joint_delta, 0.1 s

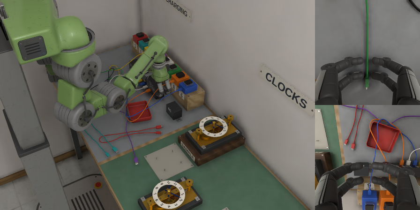R joints -23 -16 77 50 125 141 56, 467 -31 951, 1 0 -100, -4 100 0, 16, tips 18 -16 131, 18 16 131, -18 16 131, -18 -17 131. L joints 65 -6 20 89 141 133 115, 267 494 802, 13 -12 -98, -69 -72 0, 15, tips 19 15 131, 18 -16 131, -18 -15 131, -18 15 130. Torso joints 758. Base. Camera -125 -1065 1966, 36 64 -68, 87 -50 -1

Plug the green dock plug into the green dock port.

R482466522534518468425505t500497500i500503500m500503500r500498500 L520505501491518516477491t500496500i500504500m500504500r500496500 B500500500
